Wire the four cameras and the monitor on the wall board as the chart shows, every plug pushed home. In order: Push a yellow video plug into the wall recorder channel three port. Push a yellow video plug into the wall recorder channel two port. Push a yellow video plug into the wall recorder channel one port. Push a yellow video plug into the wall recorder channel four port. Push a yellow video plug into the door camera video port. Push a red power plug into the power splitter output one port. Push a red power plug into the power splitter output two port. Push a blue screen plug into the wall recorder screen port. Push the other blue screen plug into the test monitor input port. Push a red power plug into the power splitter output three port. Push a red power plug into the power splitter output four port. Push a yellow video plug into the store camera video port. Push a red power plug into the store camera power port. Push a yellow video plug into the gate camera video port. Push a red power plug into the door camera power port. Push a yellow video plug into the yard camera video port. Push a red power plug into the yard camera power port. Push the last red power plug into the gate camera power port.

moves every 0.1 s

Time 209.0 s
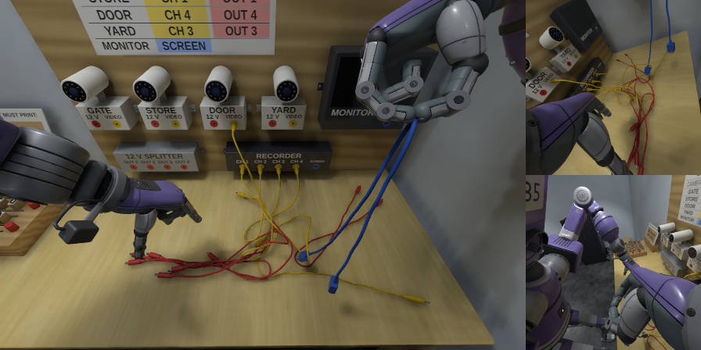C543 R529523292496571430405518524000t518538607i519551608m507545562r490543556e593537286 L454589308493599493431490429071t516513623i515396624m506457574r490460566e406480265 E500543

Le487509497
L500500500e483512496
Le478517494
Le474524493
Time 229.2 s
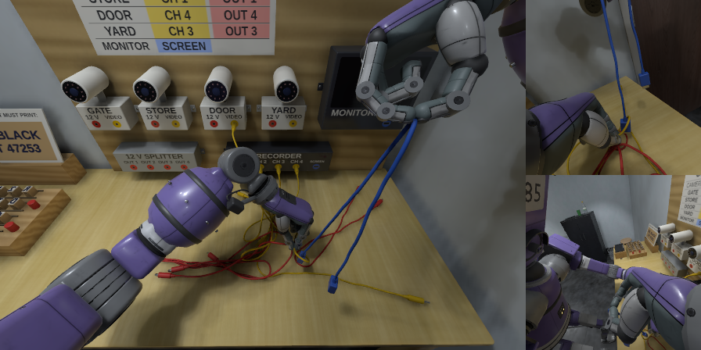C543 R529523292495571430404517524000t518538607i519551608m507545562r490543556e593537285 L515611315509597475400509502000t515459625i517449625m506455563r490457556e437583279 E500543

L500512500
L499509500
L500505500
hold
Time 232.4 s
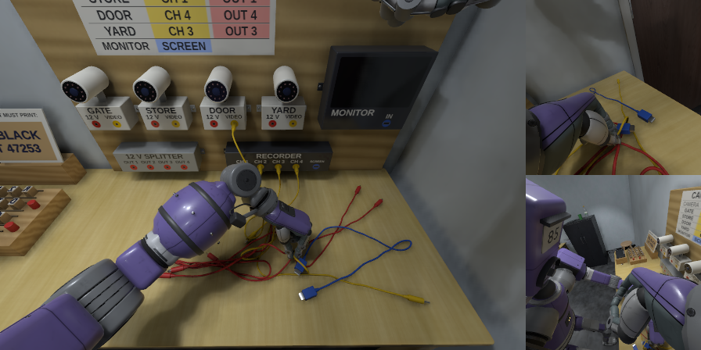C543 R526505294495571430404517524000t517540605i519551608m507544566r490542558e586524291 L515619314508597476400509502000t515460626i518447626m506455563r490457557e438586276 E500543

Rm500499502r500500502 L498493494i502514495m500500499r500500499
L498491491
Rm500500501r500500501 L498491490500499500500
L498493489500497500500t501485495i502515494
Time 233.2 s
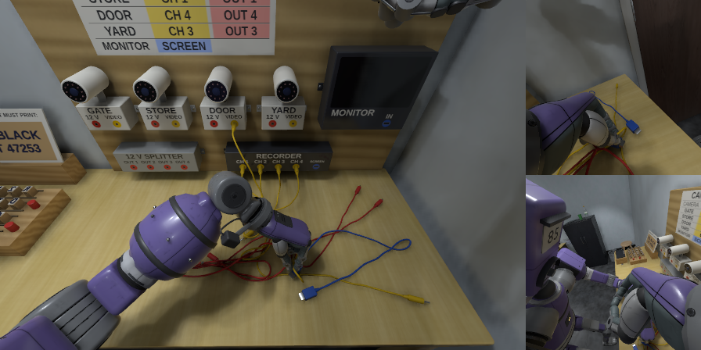C543 R526505294495571430404517524000t517540605i519551608m507544567r490542560e586524291 L513614304511597477401509491000t514459626i517446626m506455563r490457556e430589270 E500543

L495500485499492500500
L493501486499491500500
L489503489500490500500
L486504493500489500500
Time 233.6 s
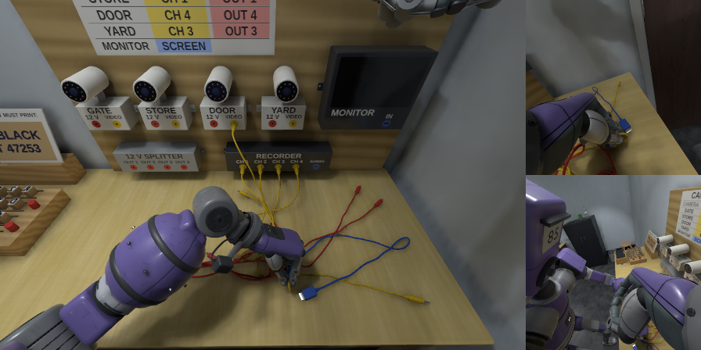C543 R526505294495571430404517524000t517540605i519551608m507544567r490542560e586524291 L509615298514597479403509476000t519460626i524448626m506455563r490457556e424592262 E500543

L485504496500490500500
L485505498500490500500
L485506499500490500500
L486505500500492500500
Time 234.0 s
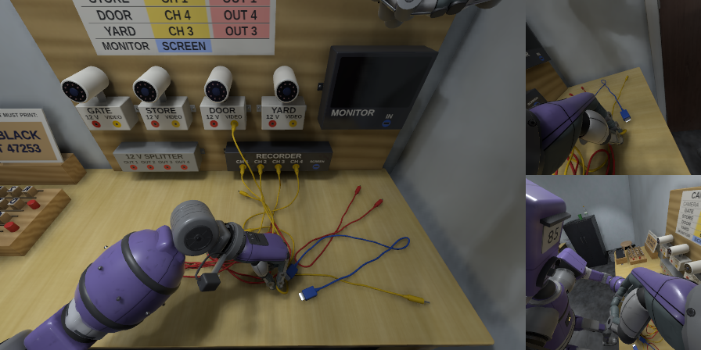C543 R526505294495571430404517524000t517540605i519551608m507544567r490542560e586524291 L503617297518597481408509462000t519460626i524448626m506455563r490457556e417594255 E500543

L488504500500493500500
L493502500500495500500
L497502499
Rt500502500
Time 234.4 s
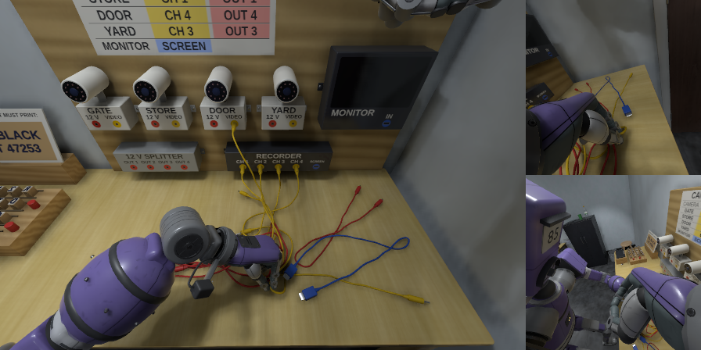C543 R526505294495571430404517524000t517540605i519551608m507544567r490542560e586524291 L500618297519597482410509457000t519460626i524448626m506455563r490457556e414594251 E500543

hold
hold
hold
L499502500t497485495i495514494m500500501r500500501
L499504500t497495497i495506497m500501505r500502504
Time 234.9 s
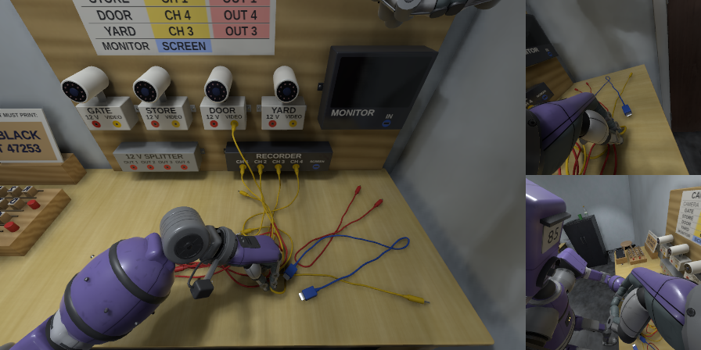C543 R526505294495571430404517524000t517540605i519552608m507544567r490542560e586524291 L500618297518597482410509457000t519460626i524448626m506455563r490457556e414594251 E500543

L498506500t497507498i494493499m500499507r500502508
L498506500t500510498i497488499m500501509r500500507
L498504500t500512499i496486499m500501507r500501506
Lt500508500i498491500
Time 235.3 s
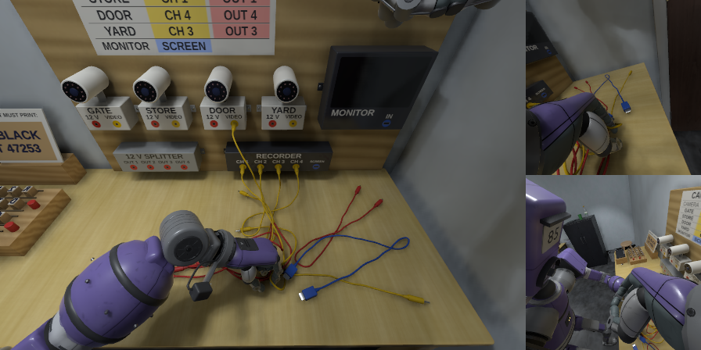C543 R526505294495571430404517524000t517540605i519552608m507544567r490542560e586524291 L499621297518597482410509457007t515469624i516438625m507456572r490458564e414594250 E500543

L498494502t500503500i499497500
L497485503
L495477504t500499500
L492472504
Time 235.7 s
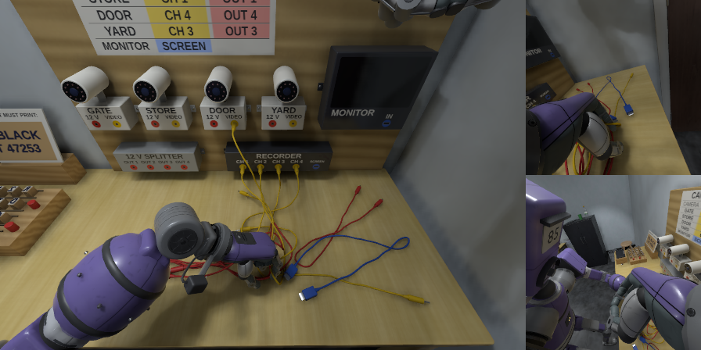C543 R526505294495571430404517524000t517540605i519552608m507544567r490542560e586524291 L497615299518597482410509457011t515472624i515435625m507456574r490460566e413592252 E500543

L489468503
L487467502
L489473501
L493481501
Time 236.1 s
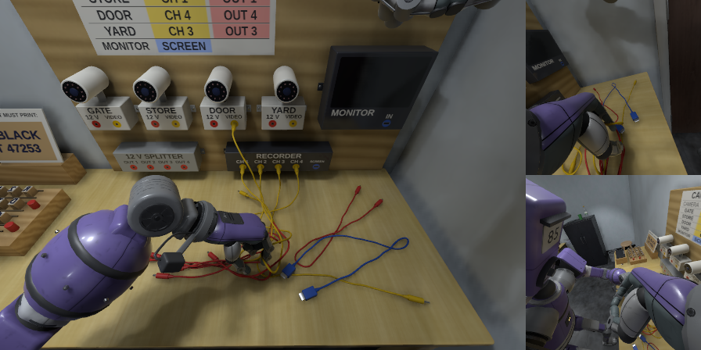C543 R526505294495571430404517524000t517540605i519552608m507544567r490542560e586524291 L492602299518597483410509457011t515471624i515435625m507456574r490460566e409588256 E500543

L497490501
L498496501
L499499500
hold
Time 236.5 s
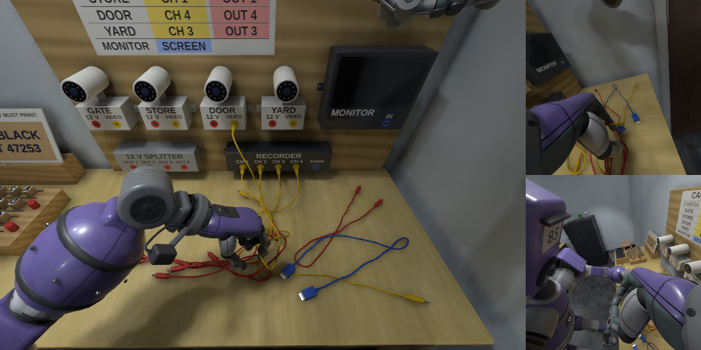C543 R526505294495571430404517524000t517540605i519552608m507544567r490542560e586524291 L491599300518597482410509457011t515471624i515435625m507456574r490460566e408586258 E500543

hold
hold
hold
hold
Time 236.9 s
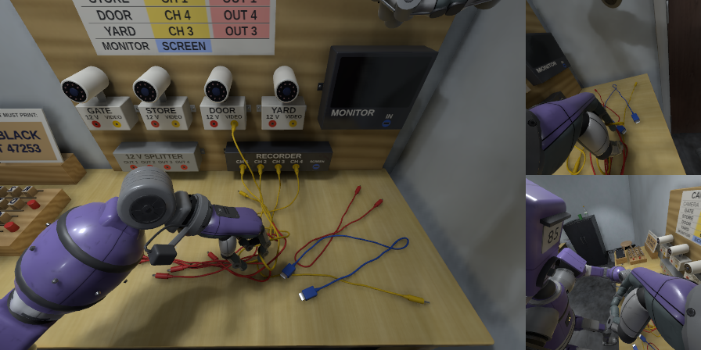C543 R526505294495571430404517524000t517540605i519552608m507544567r490542560e586524291 L491599300518597482410509457011t515471624i515435625m507456574r490460566e408586257 E500543

hold
Rt501501500
Lt500502500i500499500
L501503500t500507500i500493500
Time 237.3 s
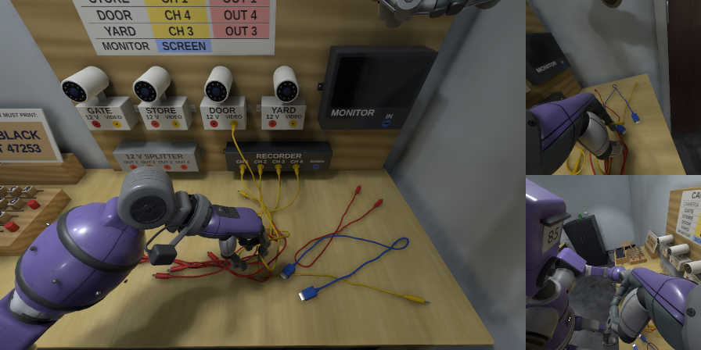C543 R526505294495571430404517524000t518540606i519552608m507544567r490542560e586524291 L491599300518597482410509457011t515471624i515435625m507456574r490460566e408587257 E500543

Rt500501499 L502506499t500513500i500488500
L503509499t500516500i500484500
L503510499
L503511499
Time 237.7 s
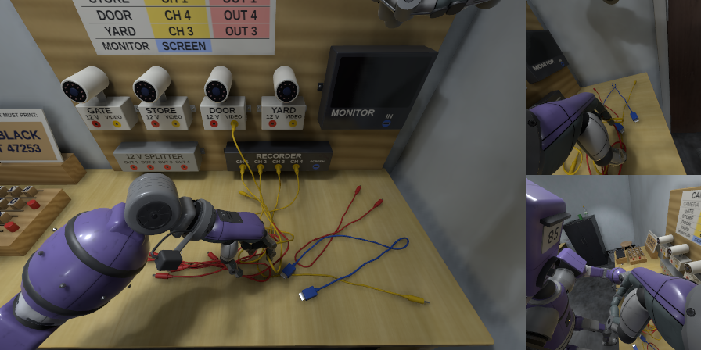C543 R526505294495571430404517524000t517540605i519552608m507544567r490542560e586524291 L493602299518597482410509457034t515487624i515419625m507456574r490460566e409588256 E500543

L503510499
L503510499
L503511499
L504510499
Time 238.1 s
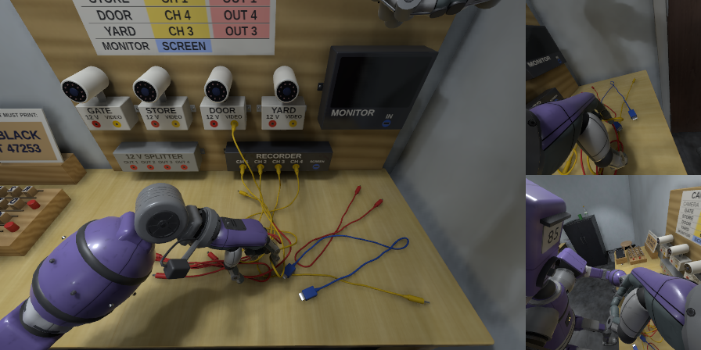C543 R526505294495571430404517524000t517540605i519552608m507544567r490542560e586524291 L494607299518597482410509457037t515489624i515417625m506456574r490460566e410589254 E500543

L504510499
L503510499
L502509499
L502506499
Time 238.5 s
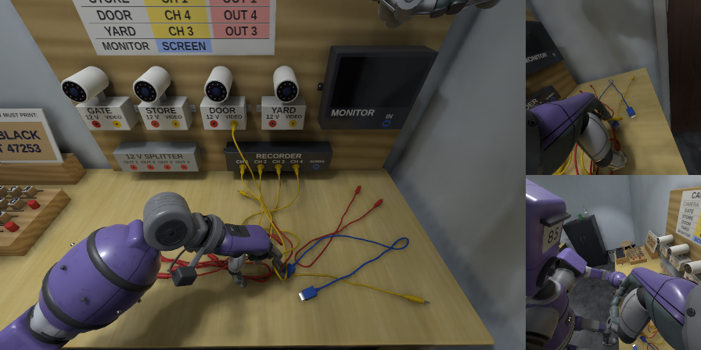C543 R526505294495571430404517524000t517540605i519552608m507544567r490542560e586524291 L495611298518597482410509457037t515489624i515417625m506456574r490460566e411591253 E500543

hold
hold
hold
L500498500503498497500
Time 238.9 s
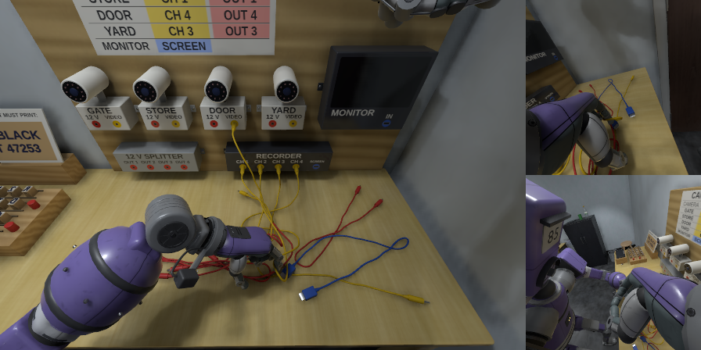C543 R526505294495571430404517524000t517540605i519552608m507544567r490542560e586524291 L496612298519597483411510456037t515489624i515417625m506456574r490460566e411591253 E500543

L500497500507496492500
L501497500511493487500
L501496500515491484500
L501496500517491482500
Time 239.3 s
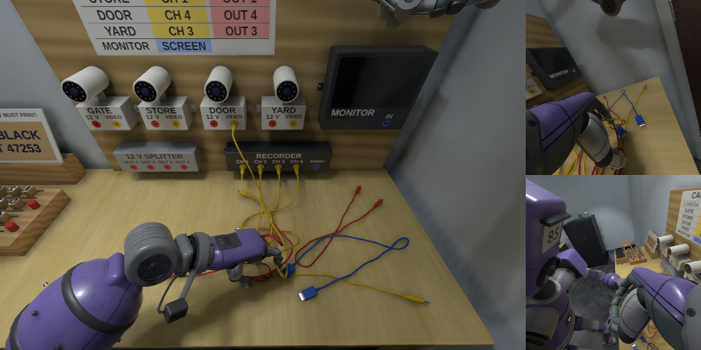C543 R526505294495571430404517524000t517540605i519552608m507544567r490542560e586524291 L497610299539592504420536451037t515489624i515417625m506456574r490460566e407593240 E500543

Ri500498499 L502496499517491482500
L503496499516490482500
L501495499514491484500
L495488497510494489500
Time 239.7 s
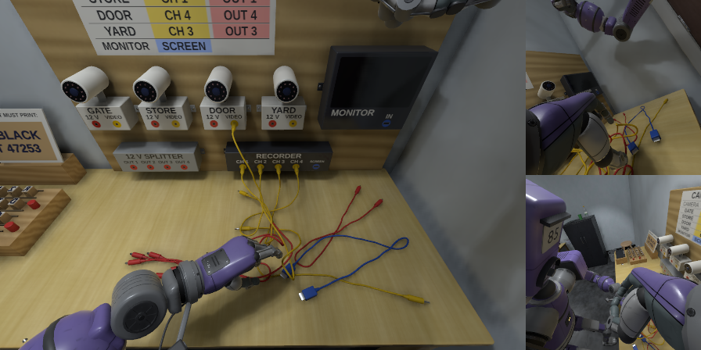C543 R526505294495571430404517524000t517540605i519552608m507544567r490542560e586524291 L498607300557578528437562453037t515489624i515417625m506456574r490460566e405594223 E500543

L489480494506497494500
L486476492
L485476492
L488479493
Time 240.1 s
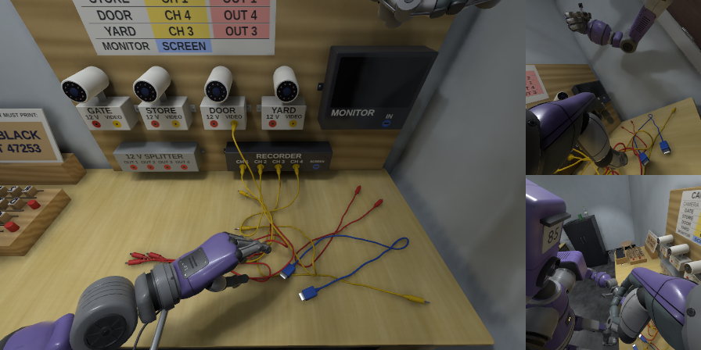C543 R526505294495571430404517524000t517540605i519552608m507544567r490542560e586524291 L492596297560573533442568455037t515489624i515417625m506456574r490460566e399589219 E500543

Rt501502500i501497498 L490483495
L494490497
Rt500502500 L498497499
L500499500
Ri500498499
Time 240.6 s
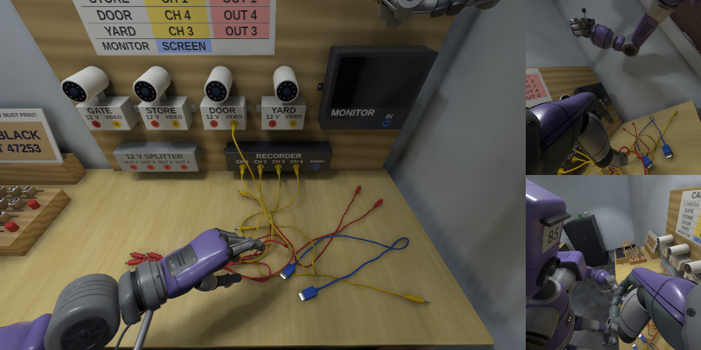C543 R526505294495571430404517524000t517540606i520551608m507544568r490542560e586524291 L490593295560573533442568455037t515489624i515417625m506456574r490460566e396586218 E500543

hold
hold
Rt500501499 L489498500499498501500t500493500i500506500
L476496501499496502500t500487500i500512500
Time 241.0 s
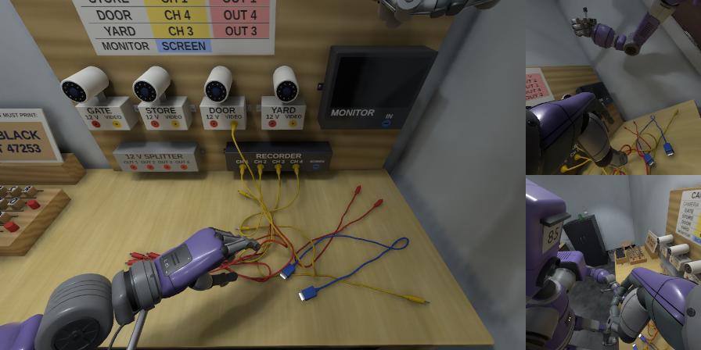C543 R526505294495571430404517524000t517540606i519552608m507544568r490542560e586524291 L488592295559574534442567454036t515488624i515418625m506456574r490460566e394585217 E500543

L463493501498494503500i500512500
L453491502497492503500t500496500i500503500e468455485
L448490502496492504500t500501500i500500501e467445483
L445489503496492505500t500501500i500501500e478453476
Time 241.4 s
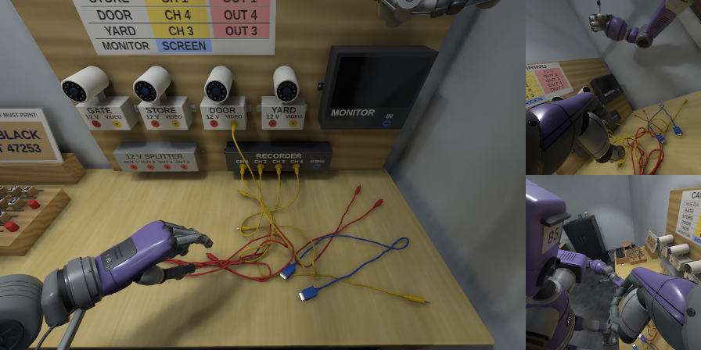C543 R526505294495571430404517524000t517540605i519551608m507544568r490542560e586524291 L468589296551578536444562445022t515479624i515427625m507456574r490460566e381566211 E500543

L444488503497491505500t500496499i500506499m500500499e494471468
L443488503497490504500t500498500i500503500m500500501e506490463
L442489503497490505500t500497500i500502500e510499466
L441489503496491505500t501494499i501505499m500500499r500500499e510502473
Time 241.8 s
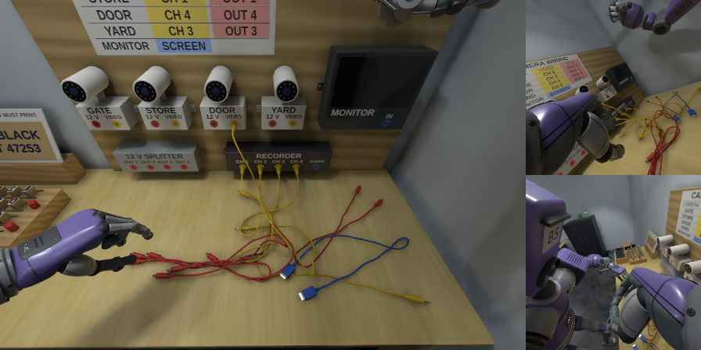C543 R526504294495571430404517524000t517540605i519551608m507544568r490542560e586524291 L441583297540583538449555434018t515476624i515431625m507457574r490460566e381559197 E500543

L442489503496491505500t500499500i499500500m499500500r500500501e508501481
L442489503496491505500t500501500i500499500e505499487
L441489503496490505500m500500501e503498491
L442489503496490505500e501498495
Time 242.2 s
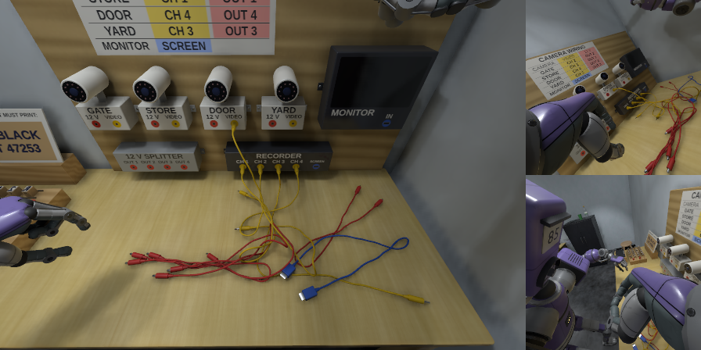C543 R526505294495571430404517524000t517540605i519551608m507544568r490542560e586524291 L415578298529588538455547424017t515476624i516431625m506457574r490460566e384559191 E500543

L442490503496491505500e498495499
L443490503496491504500e496493502
L445490503497491504500e495492504
L452491502497492504500
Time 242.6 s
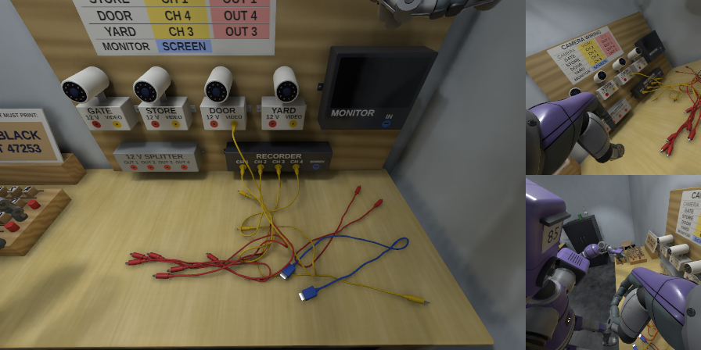C543 R526505294495571430404517524000t517540605i519551608m507544568r490542560e586524291 L394574299520591537462542418017t515476624i516431625m506457574r490460566e383556192 E500543

L463493502497494504500
L476495502498496503500
L488498501
L495499500500499501500
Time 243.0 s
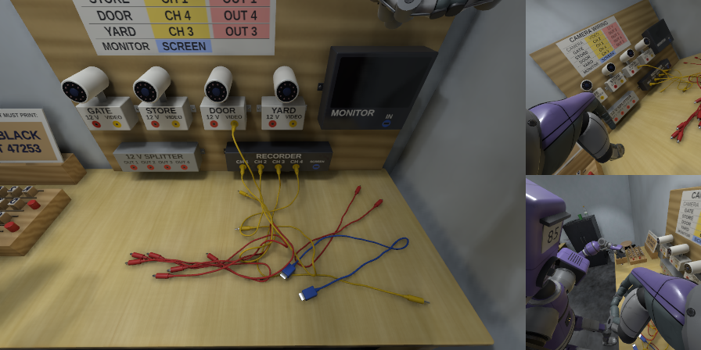C543 R526505294495571430404517524000t517540605i519551608m507544568r490542560e586524291 L382572300514593535466538414017t515476624i516431625m506457574r490460566e381555194 E500543

hold
hold
hold
B500501500
B500503500
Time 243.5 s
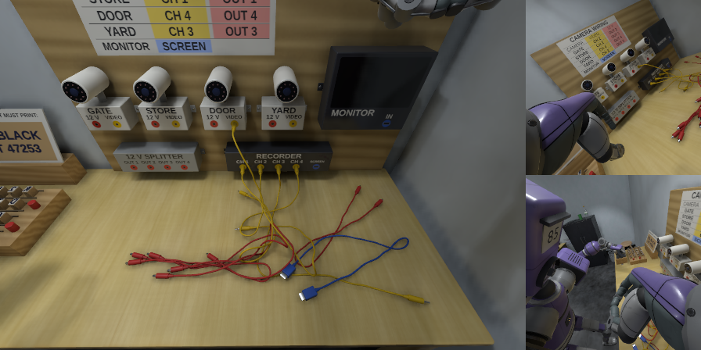C543 R526505294495571430404517524000t517540605i519551608m507544568r490542560e586524291 L381572300513593535466538414017t515476624i516431625m506457574r490460566e381555194 E500543

B500507500
B500511500
B500515500
B500518500
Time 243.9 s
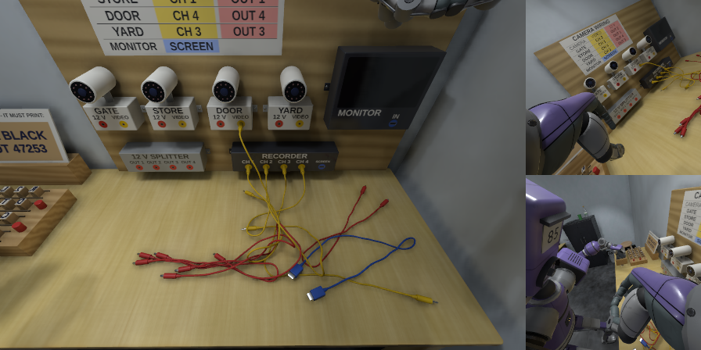C543 R526505294495571430404517524000t517540605i519551608m507544568r490542560e587524291 L382572300513593535466538414017t515476624i516431625m506457574r490460566e382555194 E500543

B500521500
B499524500
B499526500
B500529500
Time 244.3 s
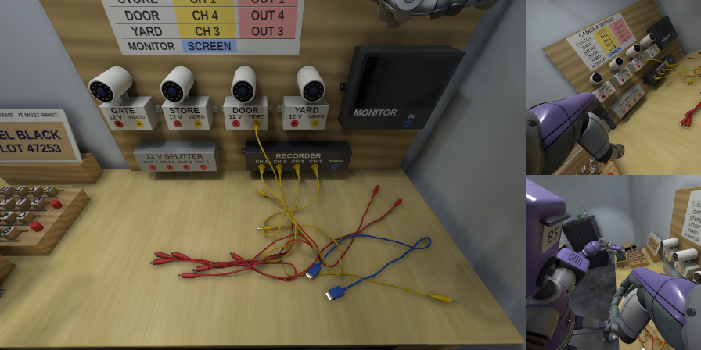C543 R526505294495571430404517524000t517540605i519551608m507544568r490542560e586524291 L382572300513593535466538414017t515476624i516431625m506457574r490460566e381555194 E500543

B500531500
B500533500
B500535500
B500537501
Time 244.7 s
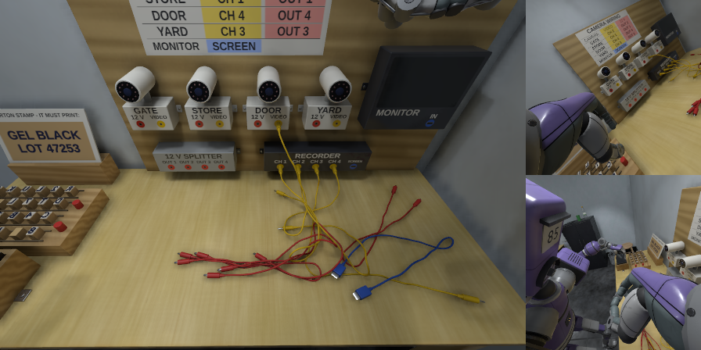C543 R526505294495571430404517524000t517540605i519551608m507544568r490542560e588524291 L382572300513593535466538414017t515476624i516431625m506457574r490460566e383555194 E500543

B499538501
B499539500
B500539500
B500538500
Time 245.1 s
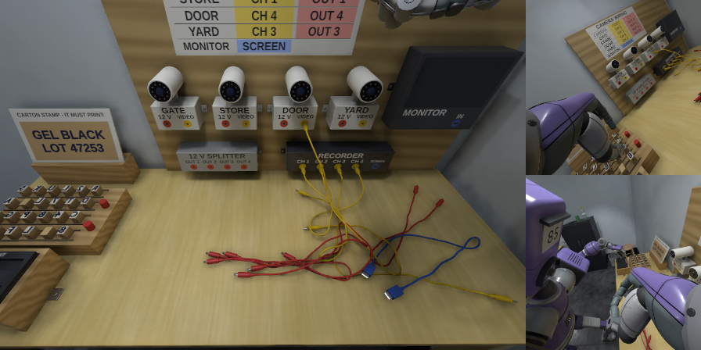C543 R526505294495571430404517524000t517540605i519551608m507544568r490542560e586524291 L382572300513593535466538414017t515476624i516431625m506457574r490460566e381555194 E500543

B500537500
B499537500
B499536500
B500536500
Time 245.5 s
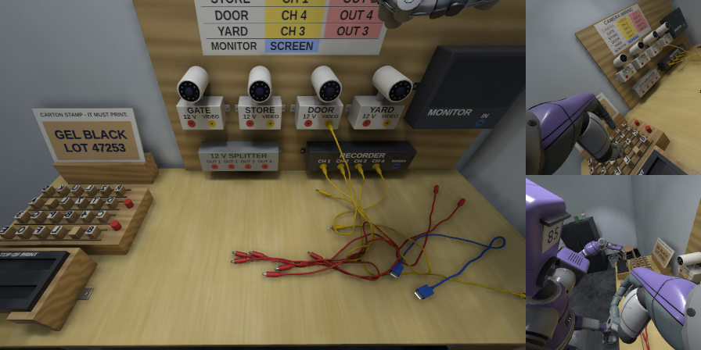C543 R526505294495571430404517524000t517540605i519551608m507544568r490542560e588524291 L382572300513593535466538414017t515476624i516431625m506457574r490460566e383555194 E500543

B500533500
B500531501
B500528501
B500526500
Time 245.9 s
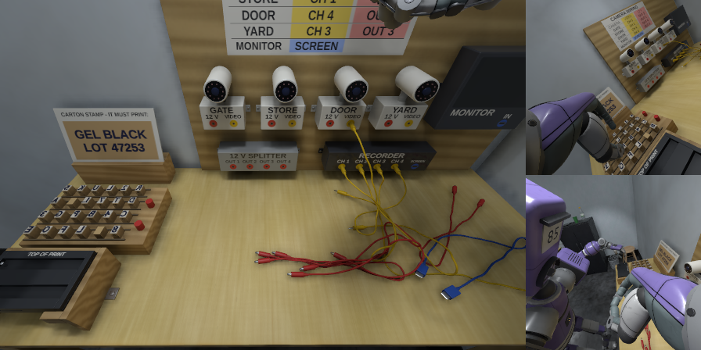C543 R526505294495571430404517524000t517540605i519551608m507544568r490542560e587524291 L382572300514593535466538414017t515476624i516431625m506457574r490460566e382555194 E500543

B499523500
B499520500
B500517500
B500514500
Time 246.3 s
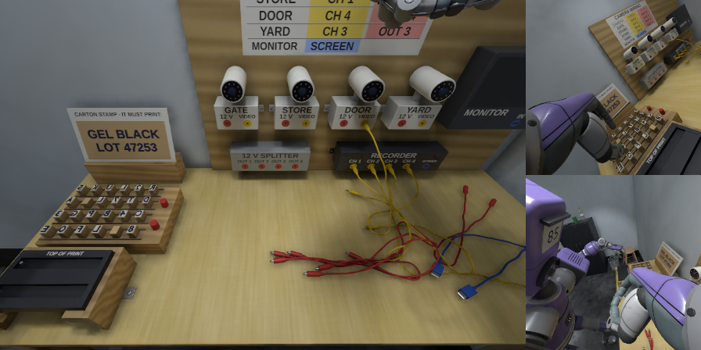C543 R526505294495571430404517524000t517540605i519551608m507544568r490542560e586524291 L382572300514593535466538414017t515476624i516431625m506457574r490460566e382555194 E500543

B500510500
B500506500
B500503500
hold
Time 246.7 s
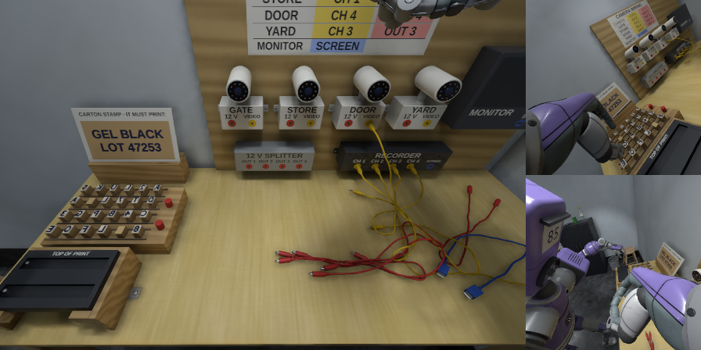C543 R526505294495571430404517524000t517540605i519551608m507544568r490542560e586524291 L382572300514593535466538414017t515476624i516431625m506457574r490460566e381555194 E500543

hold
hold
R501510505502504499500t500501500i500499499m500500501r500500501e509503494
R503523511504509499500t500496501i499505500m500500502r500499502e519505488
R506536516506514498500t500490502i498512500m500499504r500499505e526514482
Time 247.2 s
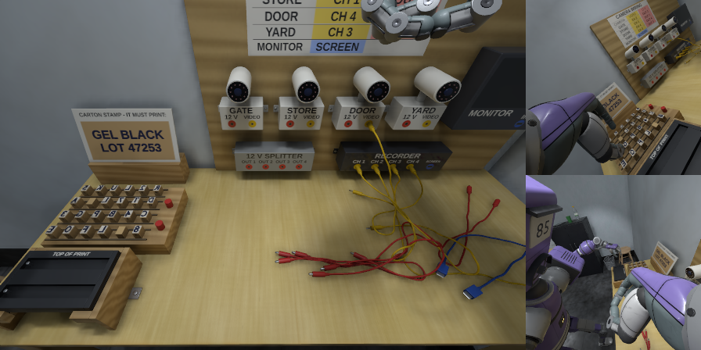C543 R526510296492573432406518530000t517539606i519553608m507544568r490541561e590526288 L382572300514593535466538414017t515476624i516431625m506457574r490460566e381555194 E500543

R507546521508518497500t500487502i498515500m500498504r500499505e528520479
R507551523510520497500m500499504
R507553524510521497500t500495500
R507554521509522497500t500499499i500501500m500501502
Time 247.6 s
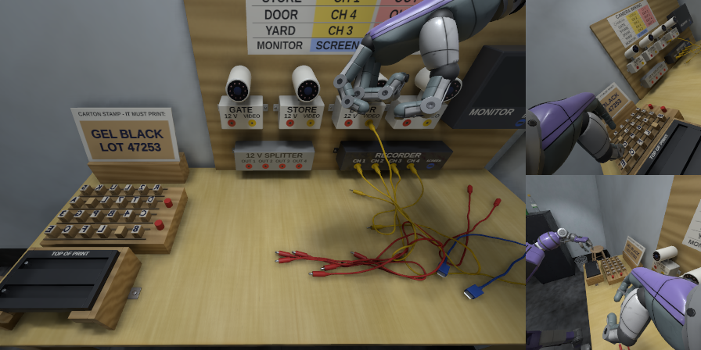C543 R529531306477582447420515558013t517527607i517567608m507542573r490540566e601535278 L382572299514593535466538414017t515476624i516431625m506457574r490460566e381555194 E500543

R508557517509522497500
R508559512508521498500
R507561508507522499500
R506561502506521499500
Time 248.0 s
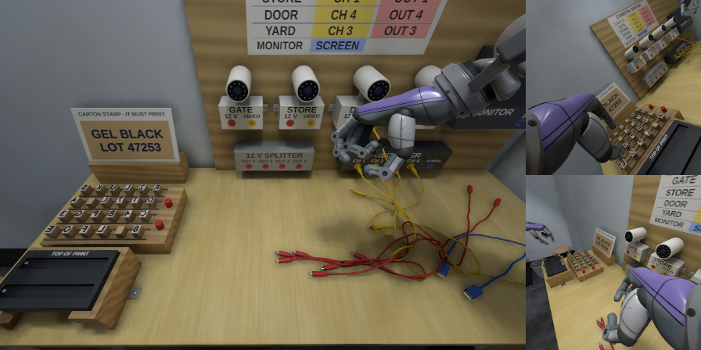C543 R531554313467587464440511580013t517527606i517567608m507543574r490540566e612544263 L382572300514593535466538414017t515476624i516431625m506457574r490460566e381555194 E500543

R506560497505521499500
R506559493504520500500
R506560489503519500500
R506560487503519500500
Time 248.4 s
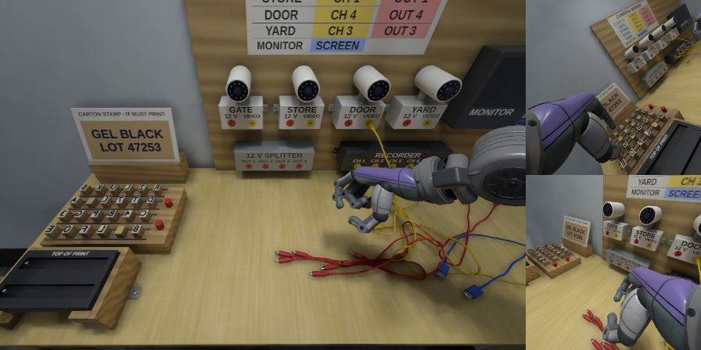C543 R533581312459589481468505595013t517527606i517567608m507543574r490540566e619546247 L382572300514593535466538414017t515476624i516431625m506457574r490460566e381555194 E500543

R506559487503519501500
R506557487503518501500
R505553489503516500500
R502540493502510500500
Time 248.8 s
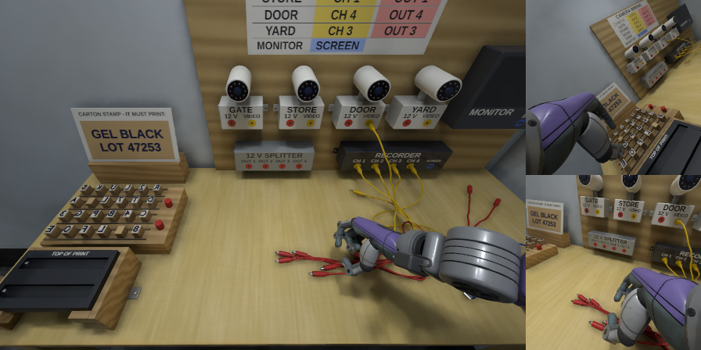C543 R536609306455589498497501600013t517527606i517567608m507543574r490540566e619552239 L382572300514593535466538414017t515476624i516431625m506457574r490460566e381555194 E500543

R501525498501504500500
R501514500
R501506501
hold
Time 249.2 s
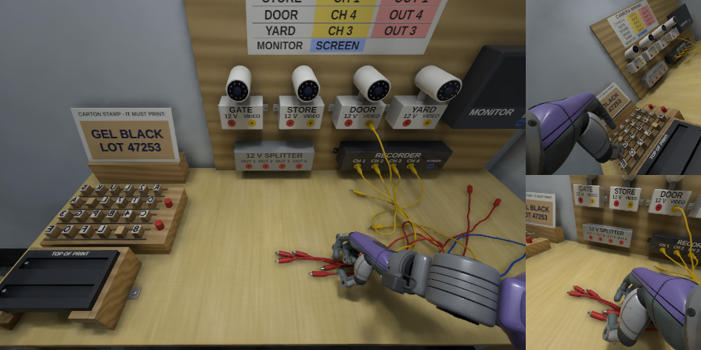C543 R536616305454589500500500600013t517527606i517567608m507543574r490540566e618556238 L382572300514593535466538414017t515476624i516431625m506457574r490460566e381555194 E500543

hold
hold
hold
R494510500
R488519500
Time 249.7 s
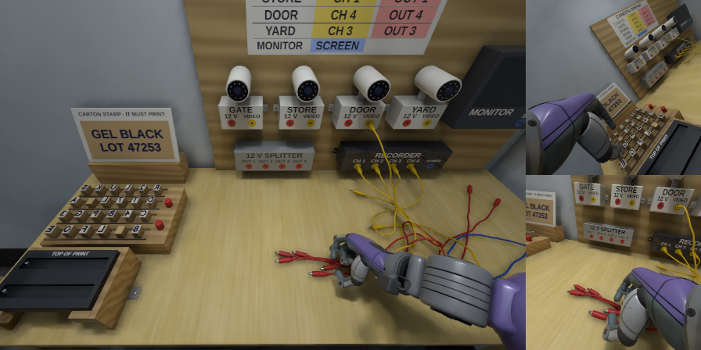C543 R534619305454589500500500600013t517527606i517567608m507543574r490540566e617558238 L382572300513593535466538414017t515476624i516431625m506457574r490460566e381554194 E500543

R487522500
R488520500
R491517500
R493514500
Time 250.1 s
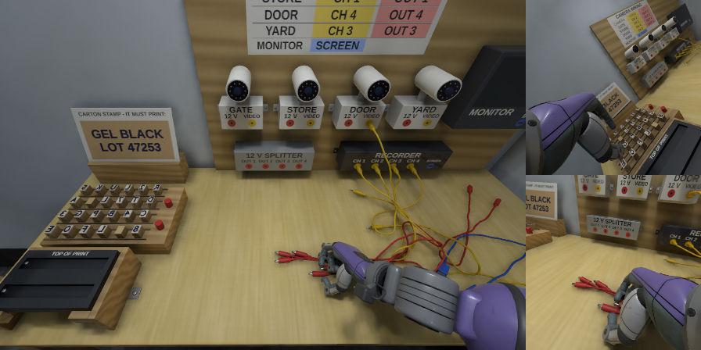C543 R530627306454589500500500600013t517527606i517567608m507543574r490540566e613567239 L382572300513593535466538414017t515476624i516431625m506457574r490460566e381555194 E500543

R497507500
R498505499500499500500
R499504499
Rr500500501
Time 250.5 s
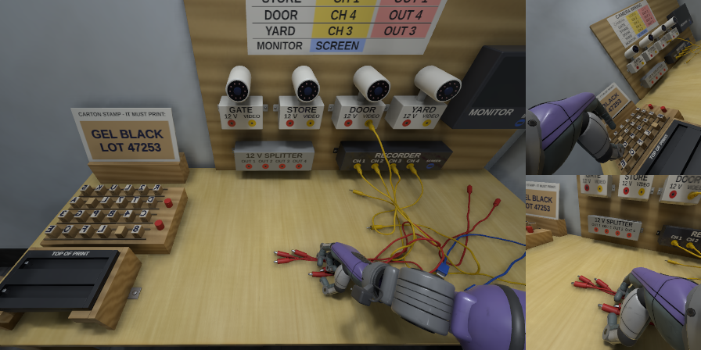C543 R529628306455589501500499600013t517527606i517567608m507543574r490540565e612568239 L382572300513593535466538414017t515476624i516431625m506457574r490460566e381555194 E500543

hold
Rt500504500i500496500
Rt500505500i500495500
Ri501495500
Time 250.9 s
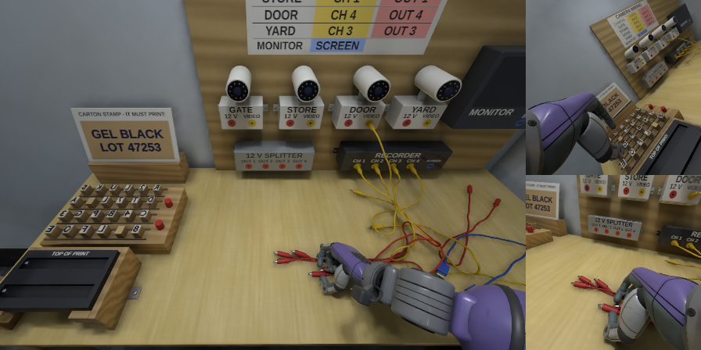C543 R529627306455589501500499600008t517531607i517565608m507543574r490540565e612568239 L382572300513593535466538414017t515476624i516431625m506457574r490460566e381555194 E500543

Ri501495500
Rt500497500i500495500
Ri500495500
Ri500494500
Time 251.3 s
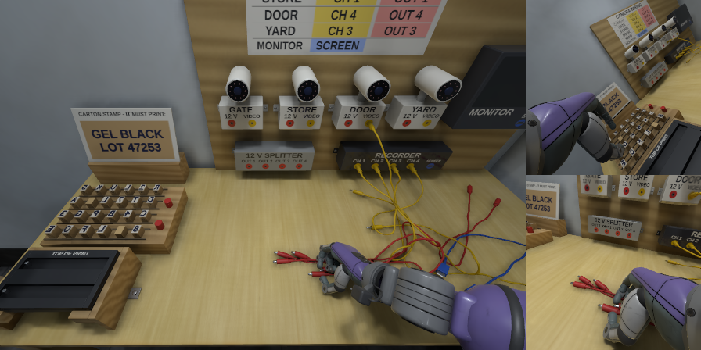C543 R529627306455589501500498600008t517529607i518561609m507543574r490540566e612568239 L382572300514593535466538414017t515476624i516431625m506457574r490460566e381555194 E500543

R499504498t501502499i501497498
Rt501507497i501494496m500500498r500500498
Rt501512496i502491495m500500497r500500497
Rt501511496i502490495m500500497r500500497
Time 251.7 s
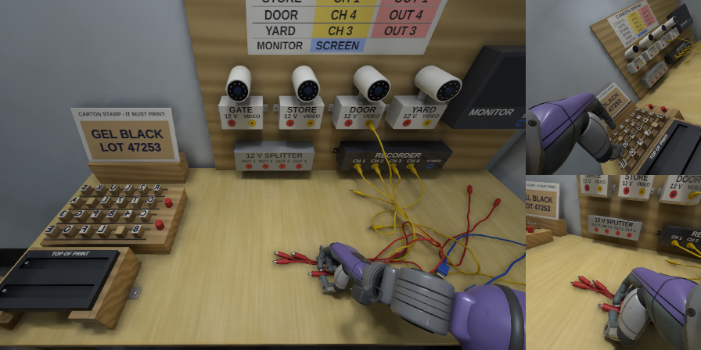C543 R529628306455589501499499600004t518532606i518559607m507543572r490540563e612569239 L382572300514593535466538414017t515476624i516431625m506457574r490460566e381555194 E500543

Rm500500497r500500497
Rt501511495m500500497r500500497
Ri502490495m500500497
Rm500500497r500500497
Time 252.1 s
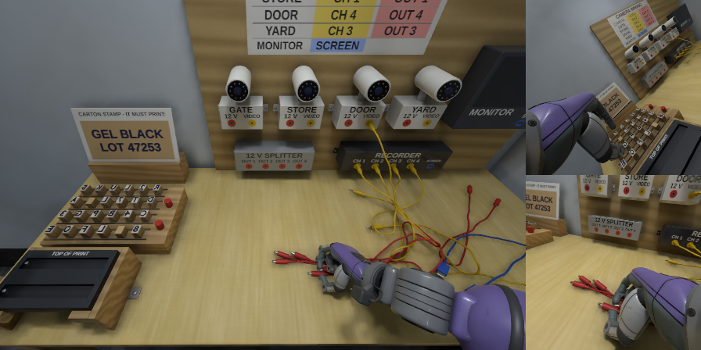C543 R529628306455589501499499600003t518533607i520559607m507543568r490541561e612569239 L382572300513593535466538414017t515476624i516431625m506457574r490460566e381555194 E500543

Ri501489495m500500497
Rt500511494m500500497r500501497
Rm500500497
R501504499499501500500r500501498
